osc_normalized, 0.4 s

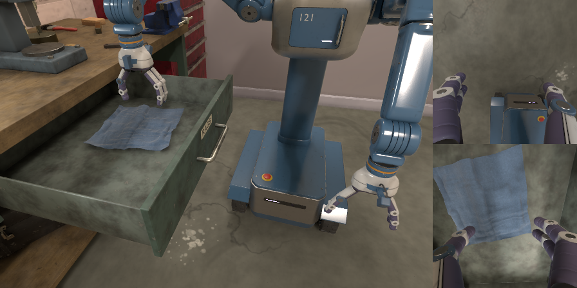R 510 -452 753, 0 0 -100, -4 100 0, 100, tips 0 -60 146, 12 57 147, -12 56 147. L 589 176 539, 5 -1 -100, 1 -100 1, 126, tips 0 75 145, 12 -74 147, -12 -74 147. Camera 1103 -30 1085, -76 -26 -59, -30 95 -3

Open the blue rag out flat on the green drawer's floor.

[0.014, 0.057, -0.077, 0.001, -0.001, 0.040, -0.13, 0.000, 0.062, -0.001, 0.000, -0.082, 0.000, 0.000, -0.087, 0.000, 0.000, 0.000, 0.000, 0.000, 0.000, 0.000, -1.00, 0.000, 0.000, 0.000, 0.000, 0.000, 0.000, 0.000, 0.000, 0.000]
